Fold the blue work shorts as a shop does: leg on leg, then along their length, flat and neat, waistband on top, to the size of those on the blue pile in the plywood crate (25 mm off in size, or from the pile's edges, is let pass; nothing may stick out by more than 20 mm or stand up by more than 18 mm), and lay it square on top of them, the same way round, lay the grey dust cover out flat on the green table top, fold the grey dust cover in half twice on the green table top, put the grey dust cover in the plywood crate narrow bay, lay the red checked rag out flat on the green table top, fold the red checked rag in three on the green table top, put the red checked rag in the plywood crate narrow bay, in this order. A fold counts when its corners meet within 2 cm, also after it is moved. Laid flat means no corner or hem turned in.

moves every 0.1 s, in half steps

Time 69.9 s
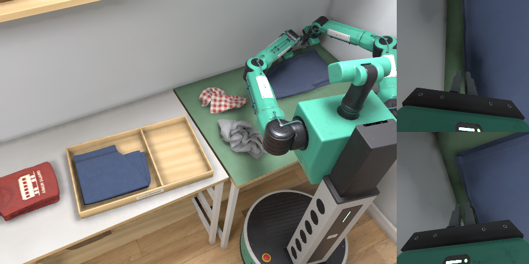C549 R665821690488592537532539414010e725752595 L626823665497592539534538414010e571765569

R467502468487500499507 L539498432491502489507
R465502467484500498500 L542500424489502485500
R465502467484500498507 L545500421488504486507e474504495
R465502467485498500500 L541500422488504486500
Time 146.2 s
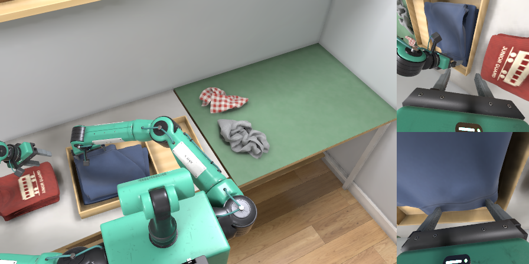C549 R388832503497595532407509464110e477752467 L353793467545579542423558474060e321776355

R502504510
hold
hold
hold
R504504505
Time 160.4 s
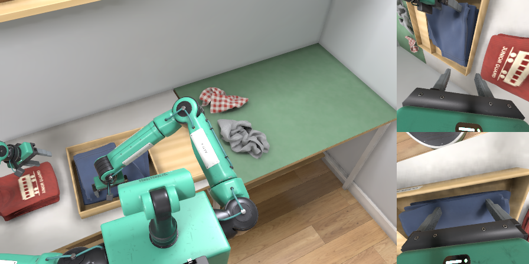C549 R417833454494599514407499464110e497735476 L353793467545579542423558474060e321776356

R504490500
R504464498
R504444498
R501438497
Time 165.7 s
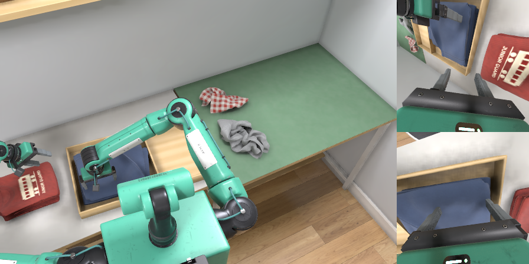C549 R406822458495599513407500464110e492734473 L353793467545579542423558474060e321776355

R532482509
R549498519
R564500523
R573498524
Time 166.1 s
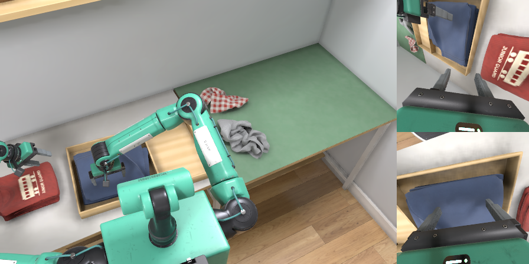C549 R417822462495599513407500464110e501731476 L353793467545579542423558474060e321776355

R573498524
R566498523
R558500519
R545498514
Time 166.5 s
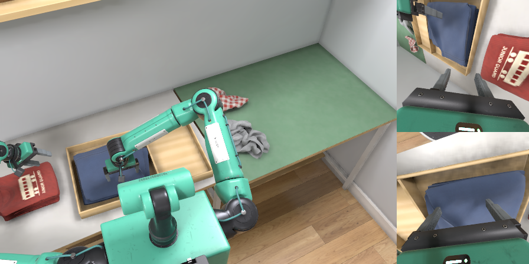C549 R428821466495599513407499464110e514729480 L353793467545579542423558474060e321776355

R532500509
R517506504
R507512501
R502522499
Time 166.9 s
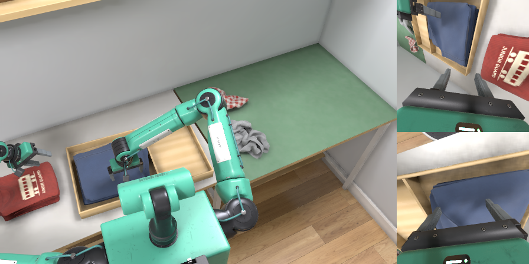C549 R432823468495599513407500464110e517729481 L353793467545579542423558474060e321776355

R502530499
R502534499e486516502
R502534499
R504530498
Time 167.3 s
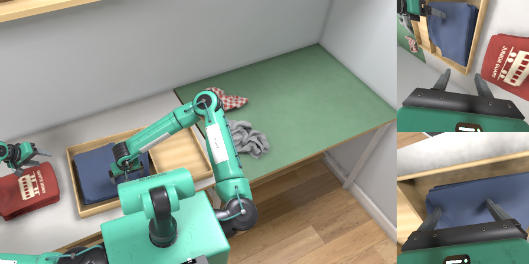C549 R432830468495599513407500464110e515732481 L353793467545579542423558474060e321776355

R504526498
R502520499
R504520498
R504520498
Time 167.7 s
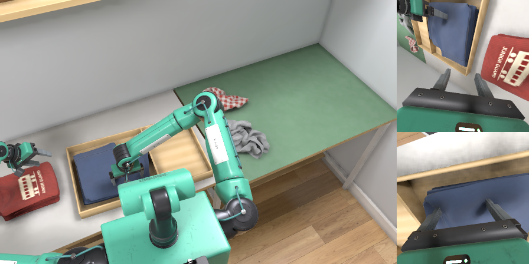C549 R432832468494599513406499465110e515734481 L353793467545579542423558474060e321776355

hold
hold
R504514498
R504494498
R504468498
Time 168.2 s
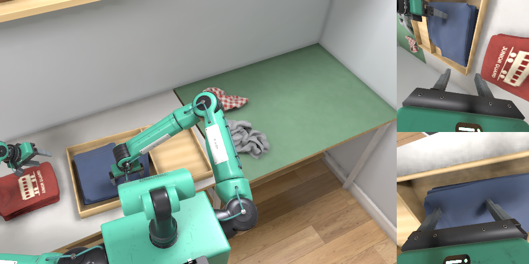C549 R432832468495599513407500465110e515734481 L353794467545579542423558474060e321776356

R504446498
R503436497
R503458497
hold
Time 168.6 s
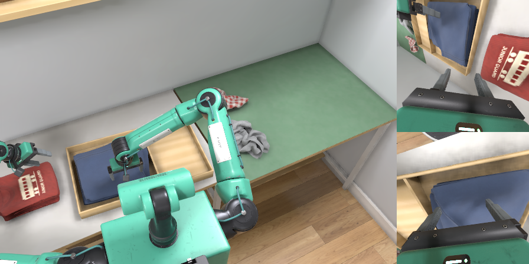C549 R432821467495599513407500464110e518729480 L353793467545579542423558474060e321776355

hold
hold
R497482488
R495468478
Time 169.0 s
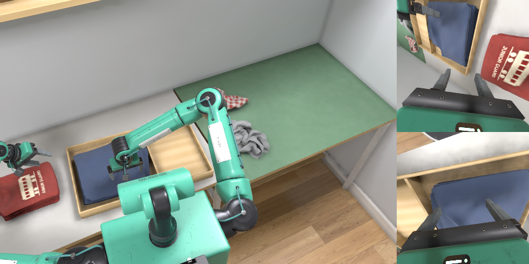C549 R432821467495599513407500464110e518728480 L353793467545579542423558474060e321776355

R495472483
hold
hold
hold
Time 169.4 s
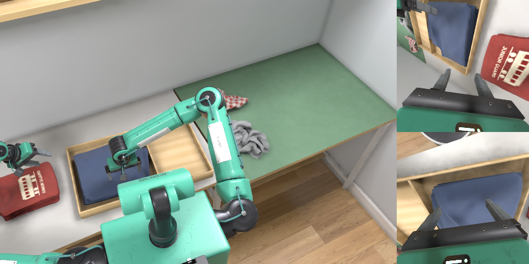C549 R431817465495599513407500464110e517726479 L353793467545579542423558474060e321776355

hold
hold
R506494498500494500500 L507498495497496499500
R507490497499486498497 L510498494493488499500
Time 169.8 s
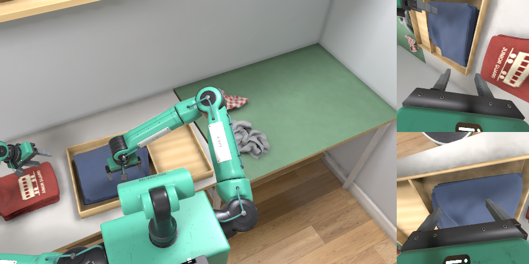C549 R432817465495599513408500462110e517726479 L354794467545579542424558472060e321776355

R512484497499476498500e511494500 L518496491488478498500
R516480496499468498497 L521496487485472495503
R517478495498464496500 L524498484484470494500
R517478495498462496500 L524498484482468494500
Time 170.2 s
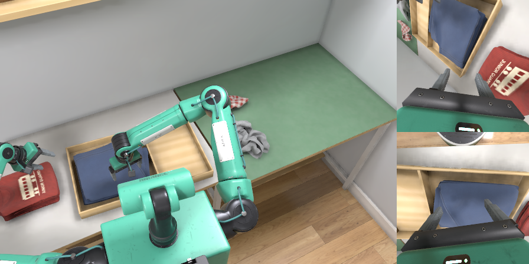C549 R434813464494599510419501441104e521725480 L357793464539582542434556451063e321775354

R517478495498462496500 L524498486483468496500e499488503
R517480495499464498495 L524498486483468496500
R515480494499464498500 L524498484482468494500
R515480494498464496500 L524498484482468494500
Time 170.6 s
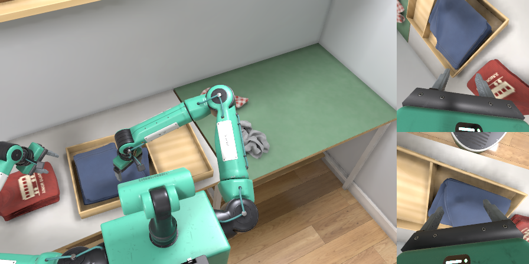C549 R437809463494599508438502422099e526725480 L362793461533586540450551430063e320772354

R517482495498466496500 L522498485482468494500
R517482495498464496495 L524498484482468494503
R517482495500464496500 L525498483482470494500
R517484495498464496500 L525498483483470496500
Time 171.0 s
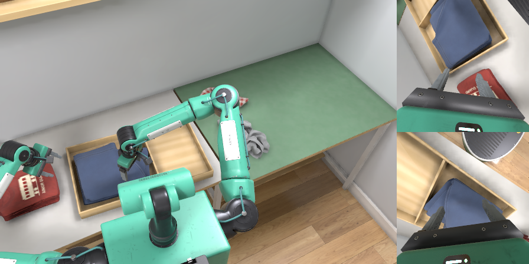C549 R440806463495600506457503410094e529725481 L366793459528589536467544417066e321772355

R517484495498464496500 L525498483481468495500
R517486495498464496495 L525498483482468494500
R517486495499464498500e513498499 L524500484482468494500
R517488495499464498500e513498499 L523500482483468496503
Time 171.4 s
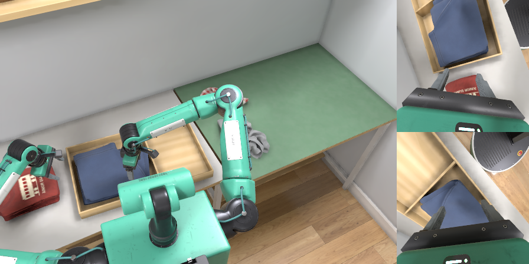C549 R443803462496600503486502401089e533725481 L371794455523593530493532406066e321771358

R517488495498464496500e512504502 L525498483483468496500
R517490495498464496495 L525498483482468494500
R517492495498464496500 L525498483481468495500
R517494495498464496500 L525498483482468494500e505490522
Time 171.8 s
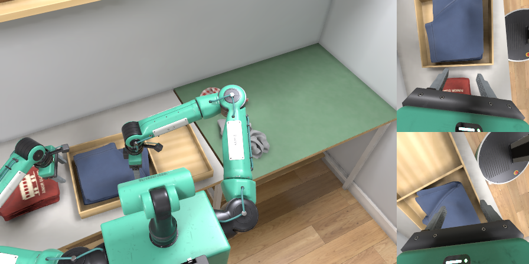C549 R447801461498600501512501401084e536726481 L376794452520595523516520403069e321770362

R517494495498464496497 L525498483482468494500
R517496495499464498495 L525498483482468494500
R517498495499464498500 L525500483485468495500
R518498497499464498500 L525500483488468498500
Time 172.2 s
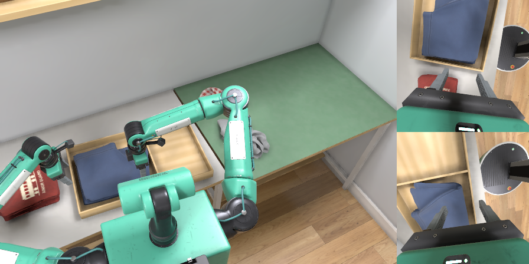C549 R450800460500600500538500408079e538728482 L381794449520597517539508408069e322769365

R517498495499464498500 L525500483491466499500
R517498495500464500497 L524498484492464501500
R517498495502464499500 L524500486494464500500
R518500497502464499500 L524502486494464500497
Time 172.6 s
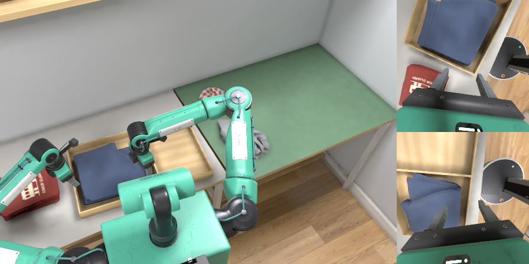C549 R453800460500600500558500419076e541729483 L385794446515597516559504419069e322768367

R516500496500464500500 L524504484494464500500
R516500496500464500496 L524502484492464501500
R517500495500464500500 L526504485492464501500
R517498495500464500500e514504498 L524504486494464500500e506492519
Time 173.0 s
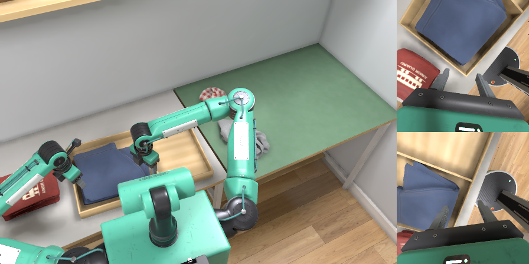C549 R456801459500600500580500439072e544732483 L390796443510598515580501440066e323768370

R517498495500464500500 L524506484494464500500
R516498496500464500497 L523504482494464500500
R516500496500464500500 L524506484492464501500
R518502497500464500500 L526508485492464501497
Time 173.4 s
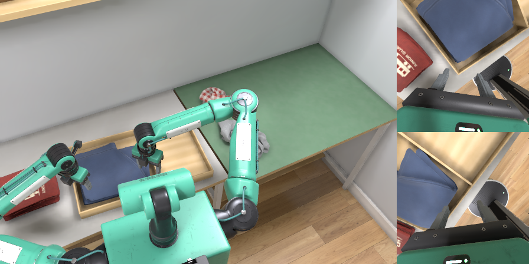C549 R459801458500600500593500463069e547733483 L395797440506599512593499463066e324767374

R518502497500464500500 L526508485494464500500
R516502496500464500497 L525508483494464500500
R515502494500464500500 L523508482494464500500
R516502496500464500500e511506500 L524508484494464500500
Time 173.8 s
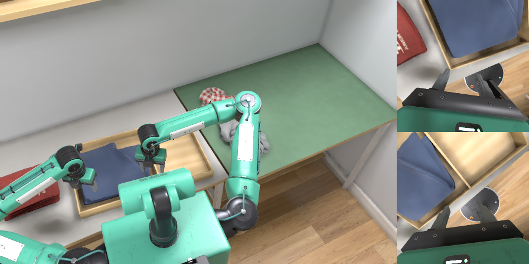C549 R462802458500600500599500488066e550735483 L399799437503600509599498488063e325767378

R517502495500464500500 L524508484492464501500
R517502495502464499496 L525508483492464501497
R517504495502464499500 L525510483494464500500
R516504496500464500500 L525510483494466500500
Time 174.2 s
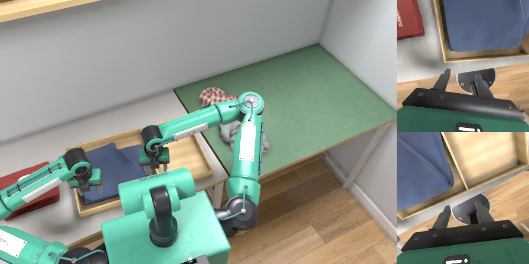C549 R465802457500600500599500515062e553736483 L404802433501600504599499515060e327767383

R514504496500468500500 L522508485494468500500
R512504497500472500500 L520506485494472500500
R509504496500478500500 L515506489496478502500
R507502497500486500500 L510504492498486501500
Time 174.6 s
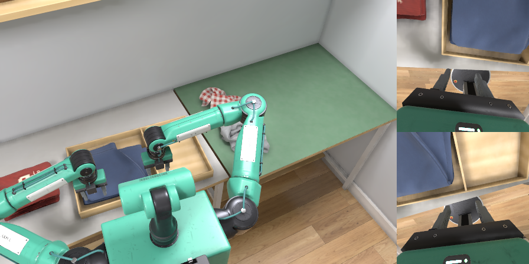C549 R467803457500600500594500533062e555739483 L408803431500600501594500533060e329768387

R505500496500492500500 L507500495498492501500
L503498497
hold
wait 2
R502498499
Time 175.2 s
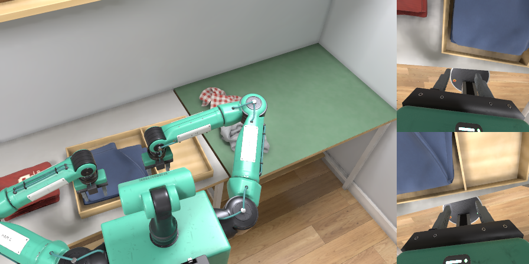C549 R468804456500600500594500535062e556739483 L408803431500600500594500535060e329768387

L499500498
hold
hold
hold
B500499500
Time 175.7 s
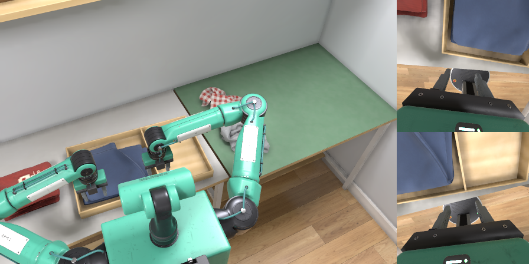C549 R468803457500600500594500535062e556739483 L408804431500600500594500535060e329768387

B500494500
B500487501
B500480502
B499474502
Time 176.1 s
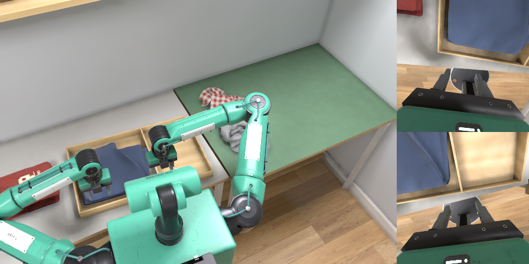C549 R473803458500600500594500535062e560739485 L413804433500600500594500535060e334768388

B499467502
B499461503
B499455504
B499450504
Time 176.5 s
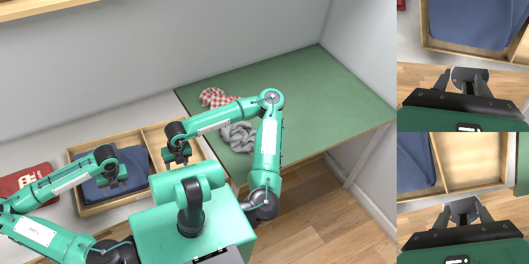C549 R488803464500600500593500536062e574739491 L428804437500600500593500536060e348768392

B499445504
B499440504
B499437504
B499432505
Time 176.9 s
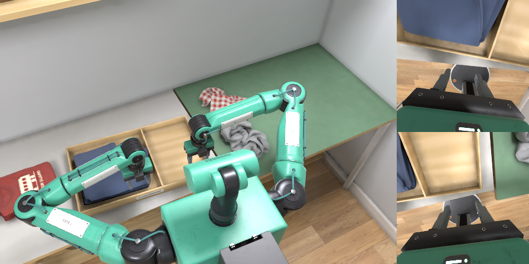C549 R510803472500600500593500537062e595739500 L451804445500600500593500537060e371768399

B499430505
B499426505
B499426505
B499423506
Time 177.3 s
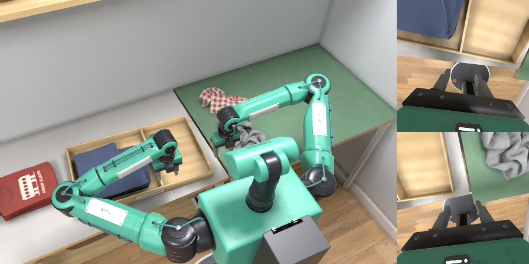C549 R534803482500600500592500538062e621739512 L475804454500600500592500538060e398768407

B499423506
B498424505
B498425505
B499426506
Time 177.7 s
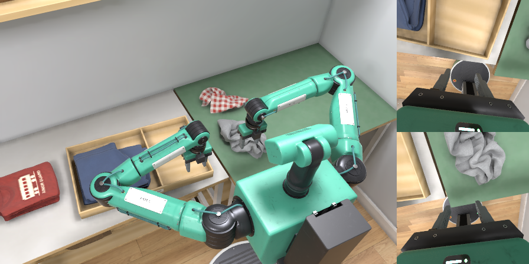C549 R565803494500600500592500540062e649739525 L507803465500600500592501540060e428768416

B499428506
B499431505
B499435504
B499438504
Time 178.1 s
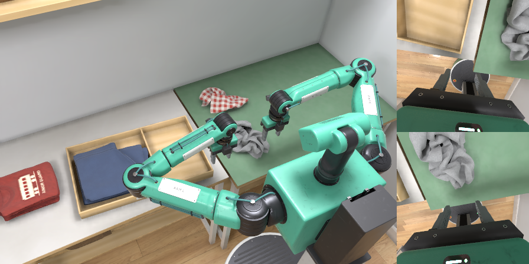C549 R590804505500600500591500541062e673739537 L532804475500600500591500541060e454768425

B499442504
B499447504
B499453504
B499458503
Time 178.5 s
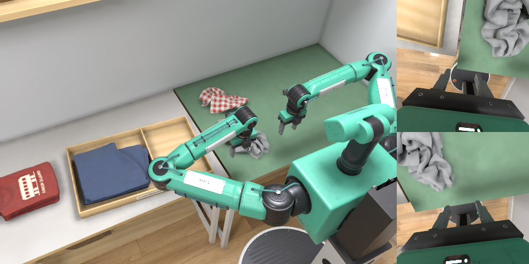C549 R609804514500600500590500543062e692739547 L551803483499600500591501543060e474768432

B499464502
B499470502
B500477502
B500484501
